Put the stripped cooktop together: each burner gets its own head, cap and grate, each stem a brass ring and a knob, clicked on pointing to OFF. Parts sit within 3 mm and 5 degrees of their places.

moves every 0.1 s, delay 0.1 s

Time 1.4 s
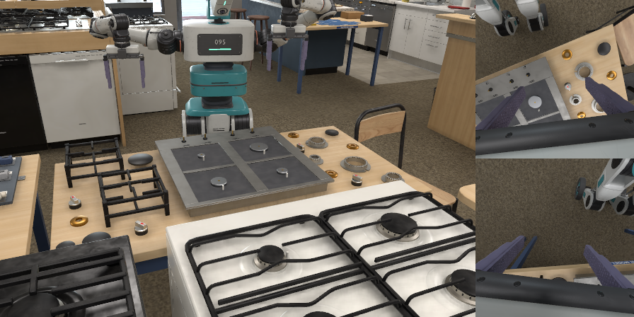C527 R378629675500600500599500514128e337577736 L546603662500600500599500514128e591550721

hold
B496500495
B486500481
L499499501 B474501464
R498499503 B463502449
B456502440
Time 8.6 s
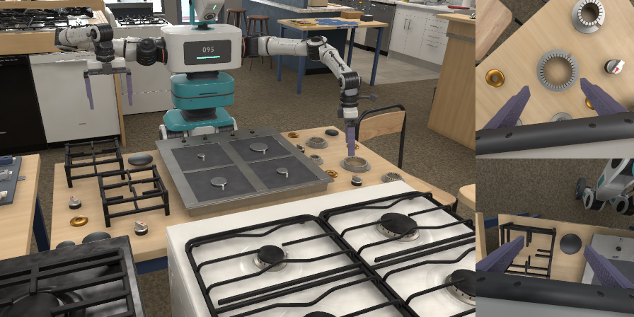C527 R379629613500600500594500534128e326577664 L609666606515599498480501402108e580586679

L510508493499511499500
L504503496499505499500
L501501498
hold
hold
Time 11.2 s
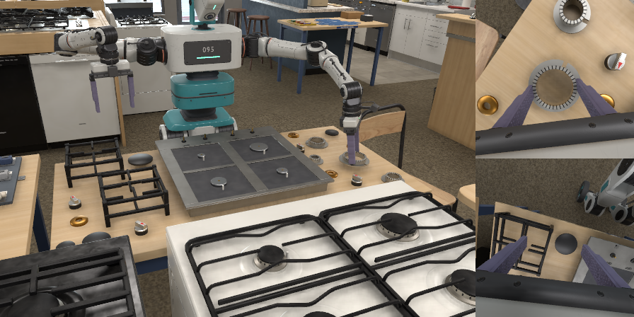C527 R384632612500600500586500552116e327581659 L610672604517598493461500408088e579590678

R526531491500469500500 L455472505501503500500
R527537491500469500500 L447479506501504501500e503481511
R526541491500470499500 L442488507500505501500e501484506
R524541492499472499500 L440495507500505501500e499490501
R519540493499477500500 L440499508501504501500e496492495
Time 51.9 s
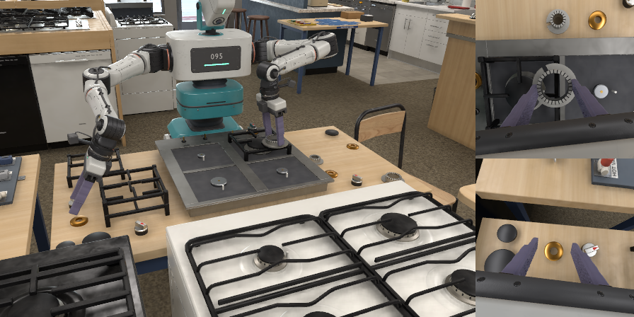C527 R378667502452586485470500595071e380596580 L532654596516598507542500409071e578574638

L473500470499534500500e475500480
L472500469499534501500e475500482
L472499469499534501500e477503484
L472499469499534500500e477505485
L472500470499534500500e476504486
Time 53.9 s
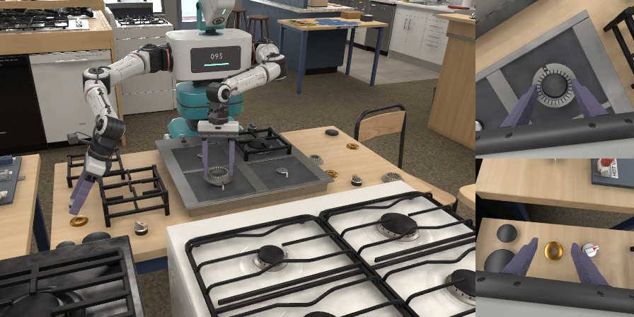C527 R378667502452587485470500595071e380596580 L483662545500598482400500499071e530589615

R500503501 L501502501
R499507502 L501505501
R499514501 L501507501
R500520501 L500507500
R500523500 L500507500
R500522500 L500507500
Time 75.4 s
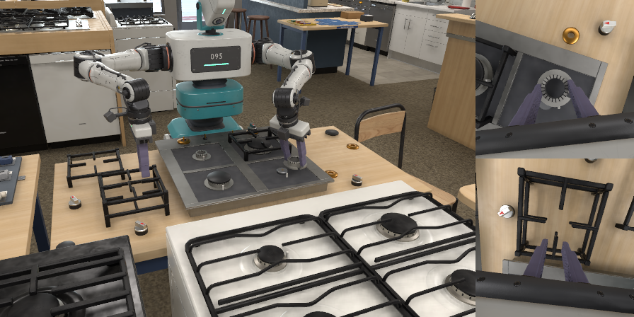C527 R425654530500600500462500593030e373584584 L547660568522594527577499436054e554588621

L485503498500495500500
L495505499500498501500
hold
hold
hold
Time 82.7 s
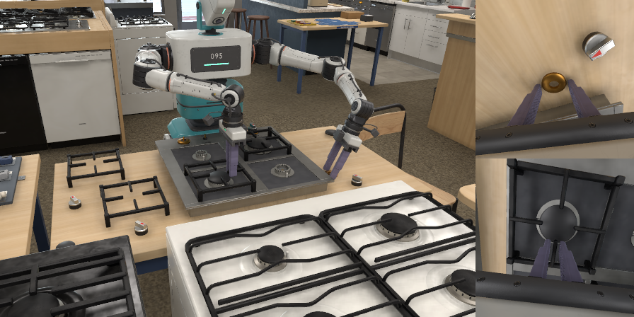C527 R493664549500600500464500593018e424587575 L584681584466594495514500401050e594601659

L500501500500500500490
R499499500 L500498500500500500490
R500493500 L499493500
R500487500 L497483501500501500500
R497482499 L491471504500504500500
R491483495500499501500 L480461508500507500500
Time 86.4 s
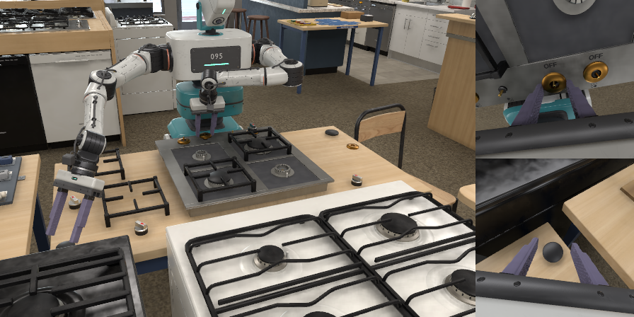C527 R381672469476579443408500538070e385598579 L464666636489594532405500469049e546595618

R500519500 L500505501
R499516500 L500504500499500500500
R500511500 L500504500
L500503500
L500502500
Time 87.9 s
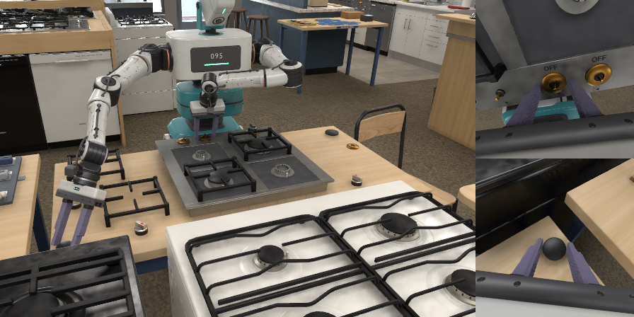C527 R381680469477579443407500538049e388603578 L464668636489594532405500469061e546596618

R500500500500500500490
R500496500500500500490 L500495500
R501489502500501500500 L501488500
R504478508500504500500 L505478499
R509470516500508500500e483473504 L512472498499498500500
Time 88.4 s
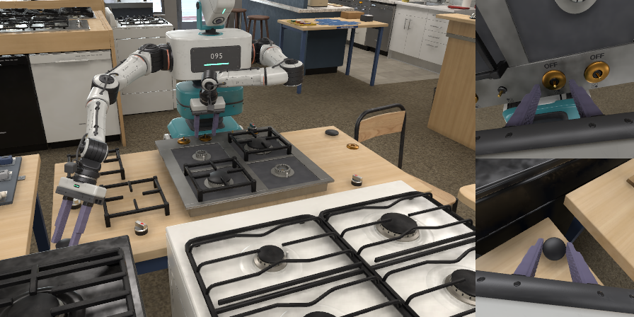C527 R381676470476579444408500539048e387601578 L465665636489594532405500469061e546595618

R516467527500514500500e485469503 L525476496499496499500
R522468539500520500500e492473502 L538484495498494499521
R528475548501525500500e502478500 L550493495498493499500
R531484553501528500500e513484496 L558498495497492498500
R533493556501529500500 L561501497497491498500
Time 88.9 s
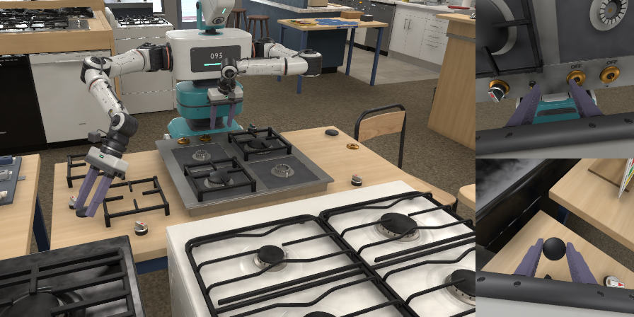C527 R393661489458579454427501568048e380587580 L484655633487595527409499459061e564588625

R533498557501530500500 L561501500497490498500e550496547
R534500557501530500500 L560501503497490497500e546494552
R536501558501529500500 L559500504497491497500
R536501558501529500500 L559500507497491497500
R536501558501529500500e529504494 L558500509497491497500
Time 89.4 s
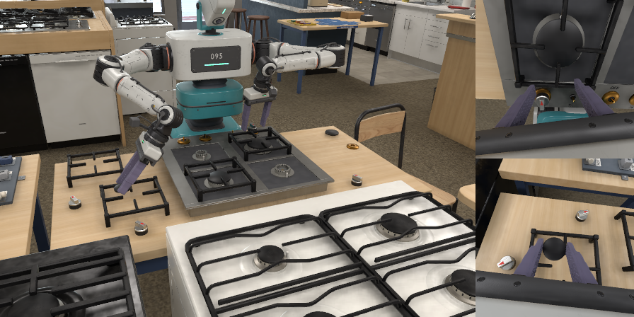C527 R411659519441579482472501596048e393585576 L517656634486597518418499443082e591587653

R537501559501530500500e532493496 L557501512498490497500
R538501559502530500500e532488498 L557502514498490496500
R538500558501529499500e527489499 L556504517497491496500
R539501558501529499500e520496500 L555507520498491496500
R539501559501530499500e519496500 L554510522498490496500
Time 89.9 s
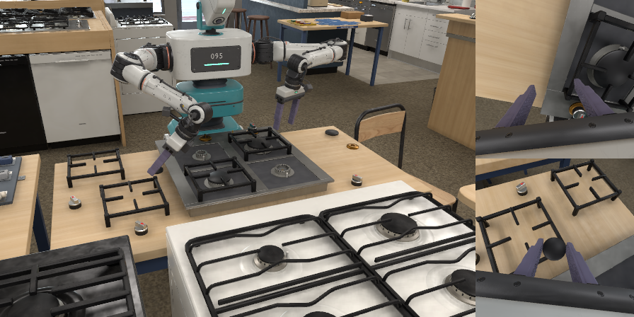C527 R431660550440579515526501597048e408582574 L548657642488599510430499429082e602589690

R540501558502530499500e514495501 L554512524498490496500
R541500558501530499500e510499500 L553514528498490496500
R542500557501529499500e504502500 L552515530498491496500
R540500554501528499500e502505499 L551515532498491496500
R536500549501526499500e500504499 L550515535498490496500
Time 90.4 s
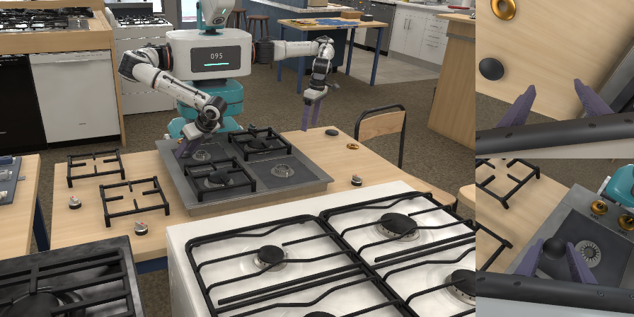C527 R452660581457579543572501569048e414581575 L577664657492600504444499417082e595593725

R529500539502520499500 L549515537498490496500
R522500527502514499500 L547514539499491496500e473501535
R513503515501509499500e498507499 L540511536499492496500e477502526
R506505506 L532508530499493497500e482502518
R502504502 L522506521500495497500
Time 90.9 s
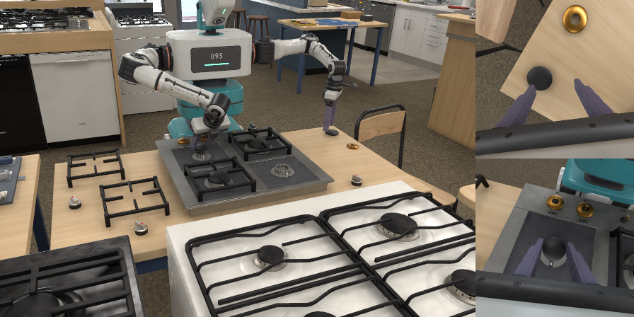C527 R463661596471579554588500547048e413583574 L601671677498600500459499409082e580593746

L514504512500497498500
L507502506
hold
hold
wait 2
R500503499 L498503500
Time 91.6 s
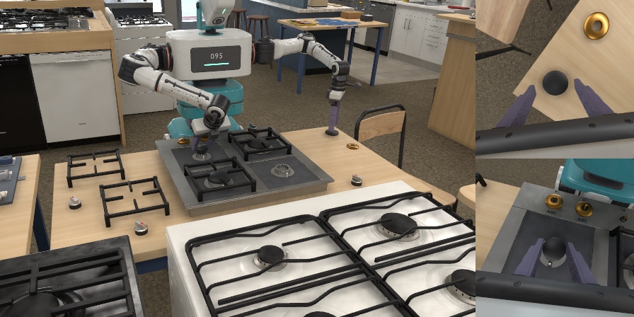C527 R463661596471579554589500547048e413584574 L607673681500600500462500407082e577593749

R500505499 L497508500
R500506499 L498514500
R500505499 L499518500
R500504500 L500516501
R500504500 L501511501
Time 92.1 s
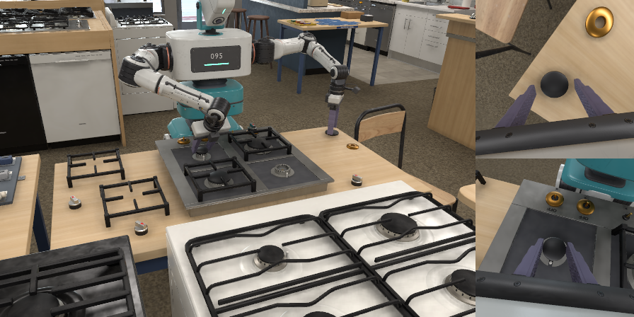C527 R463664596471579554588500547048e414585574 L606678681500600500462500407082e578593749

R500503500 L500505500
hold
R500502500
hold
hold
R500500500
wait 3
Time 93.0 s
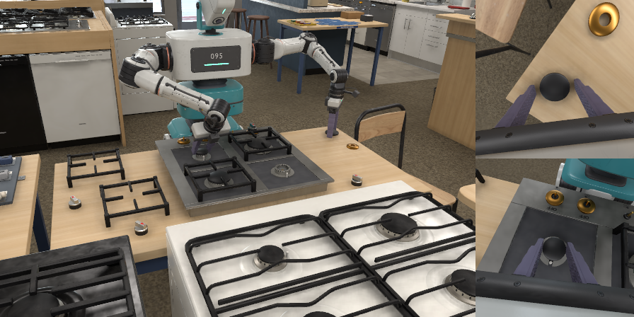C527 R463665596471579554588500547048e414586574 L606681682500600500462500407082e578593748

R500500500500500500513 L500500500500500500460
L500500500500500500460
L500500500500500500460
L500500500500500500460
L500500500500500500490
L500500500500500500490
R500498500 L500498500500500500490
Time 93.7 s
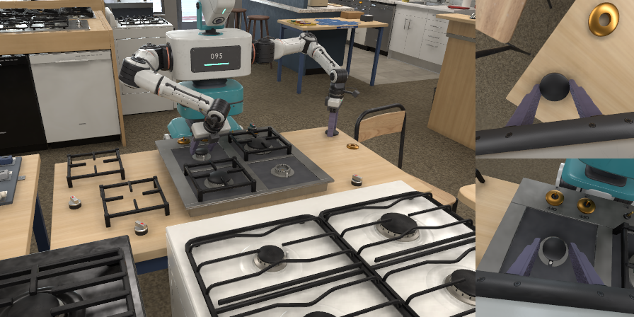C527 R463665596471579554588500547061e414586574 L606681682500600500462500407060e578593748

R500493500 L500494500
R500488499 L498486497
R498486498 L494475490
R494488493498501499500 L489466480
R485494484495501498500 L482461468e515503485
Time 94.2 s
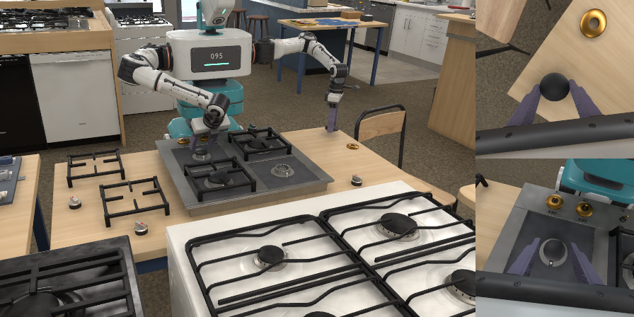C527 R463659595472579554589500546061e413584574 L604673679500600500462500407060e578592748

R476500474492501496469 L476462458e524504474
R467503463490502495500 L471468451e531501461
R461504455488502494500 L468477447
R458505452486502493500e452493512 L468486445
R457506452485502493500e453495515 L468494446
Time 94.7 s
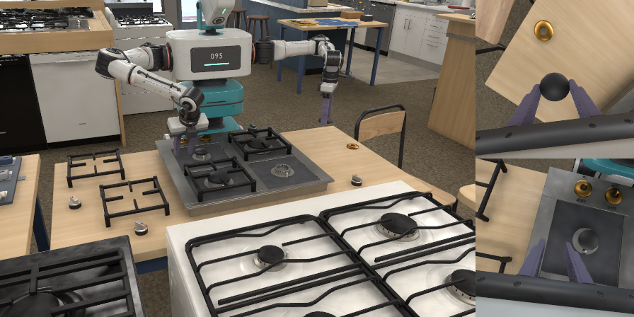C527 R446660577481590539590500543031e395579576 L589656653500600500462500407060e592592731

R457506451486502494500e458499516 L469498446
R457507451486502494500e461503517 L468500445
R457507450485502494500e464505518 L468500445
R459506453485502495500e469504518 L468500446
R464505459487502496500 L468500446
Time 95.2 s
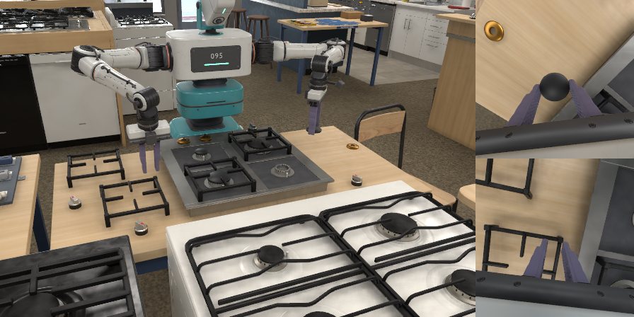C527 R423664550495599514592499539030e371579586 L572656624500600501462501407060e602590696

R471504467490502496500 L468500445
R481503478493501497500 L468499445
R489501488 L468499445e480496443
R496500495498500500500 L469500445e474496444
L470500446e471498449
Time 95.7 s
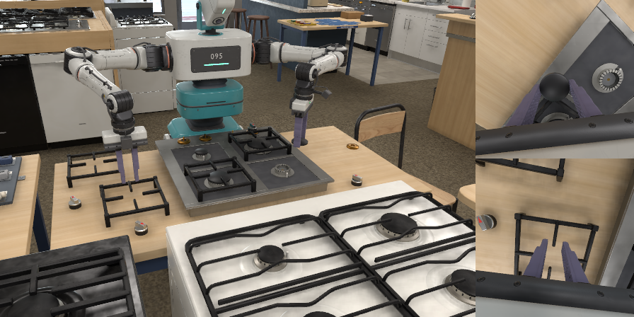C527 R411665537500600501593500538030e362582592 L554656594500600501462501407060e595589660

L470501448e468500454
L473505452e467501460
L479513461
L486516473
R500500501 L494515485
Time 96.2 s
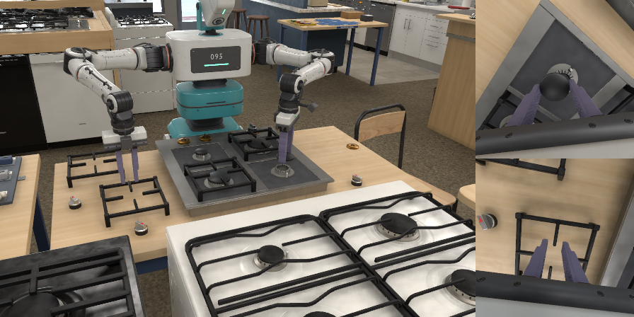C527 R411665537500600500593500537030e362582592 L539660569500600501462501407060e577590635

L498509493
L500504498
R500500500
hold
hold
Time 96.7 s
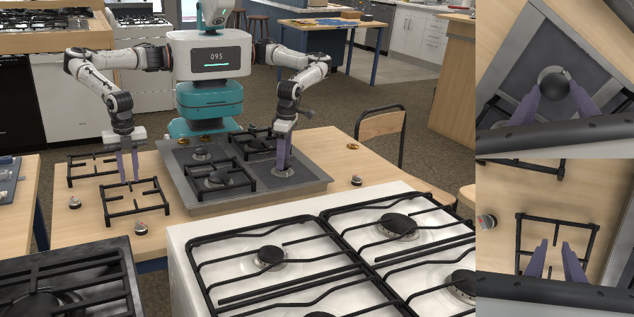C527 R411665537500600500593500537030e362582592 L538663566500600500462500407060e574592632

R500504500 L500502501
R501510500 L499505501
R501517500 L499506500
R500521500 L500505500
R500518500 L500504500
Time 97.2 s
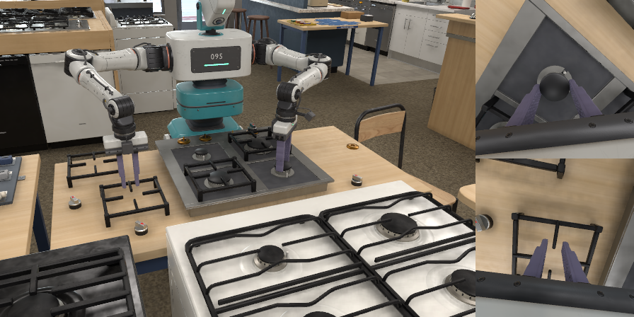C527 R411671537500600500593500537030e363584591 L538665567500600500462500407060e574593632

R500511500 L500504500
R500505500 L500503500
hold
R500500500 L500501500
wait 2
R500500500500500500470 L500502500500500500513
hold
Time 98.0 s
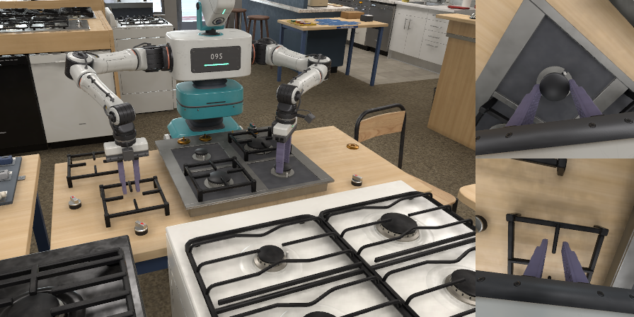C527 R411675537500600500593500538030e363586590 L538666566500600500462500407060e574594632

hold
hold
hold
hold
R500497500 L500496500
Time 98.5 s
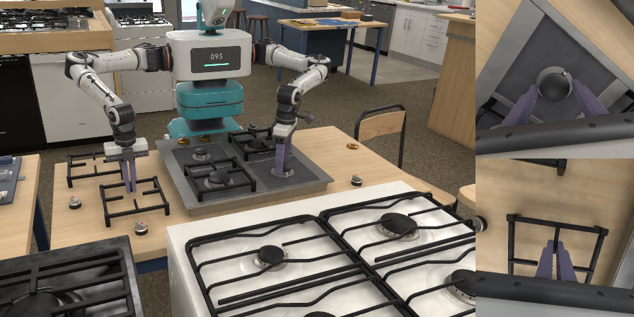C527 R411675537500600500593500537007e363586591 L538667567500600500462500407073e574594632

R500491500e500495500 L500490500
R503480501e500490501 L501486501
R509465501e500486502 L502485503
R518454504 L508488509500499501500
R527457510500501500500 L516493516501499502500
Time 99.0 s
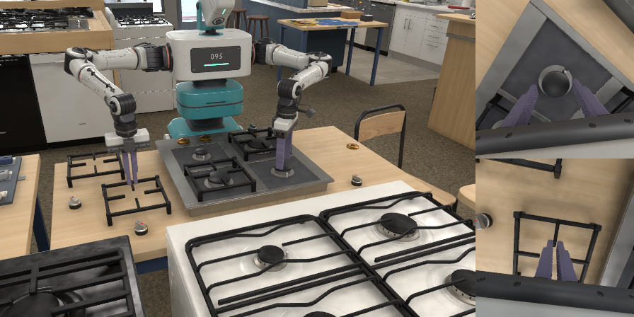C527 R414664537500600500593500538002e363582591 L539661567500600500462500407073e575592633

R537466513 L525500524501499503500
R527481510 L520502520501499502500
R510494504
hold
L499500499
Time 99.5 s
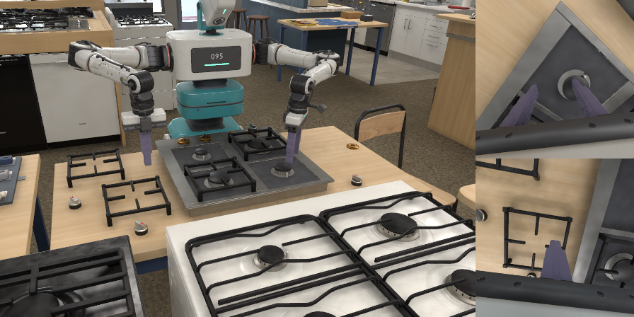C527 R425652542500600500593500537000e368576589 L547661575497600501464500407073e583592642

hold
hold
hold
R495503499500500500530
R490507497
